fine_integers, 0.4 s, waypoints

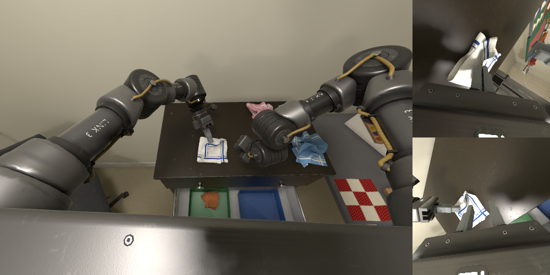R 439 -126 482, 50 18 -85, -45 -78 -43, 34. L 511 0 426, -58 -38 -72, -60 -40 69, 2. Base. Camera 120 2 1052, 54 2 -84, 4 -100 0
43852,-12630,48223,-26151,8128,-6268,3372,51148,-3,42564,21415,-11429,-4612,182,0,0,0

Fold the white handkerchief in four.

43836,-12601,48232,-26153,8127,-6271,3372,50783,-420,44132,22488,-11508,-4034,0,16,0,1
